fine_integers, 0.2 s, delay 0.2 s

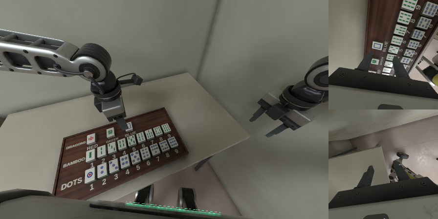R 349 -319 107, 0 0 -100, -89 -45 0, 56. L 328 173 118, 0 -1 -100, -89 -45 0, 56. Base. Head 5 50. Camera 117 7 441, 64 5 -77, 9 -100 0
34893,-31919,10740,-26769,16428,9,5575,32756,17253,11763,26735,-16409,96,5574,0,0,0,856,8732

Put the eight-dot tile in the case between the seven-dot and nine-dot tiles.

34894,-31928,10744,-26777,16431,2,5575,33920,20934,13722,26769,-16433,56,5574,-2,0,1,852,8707
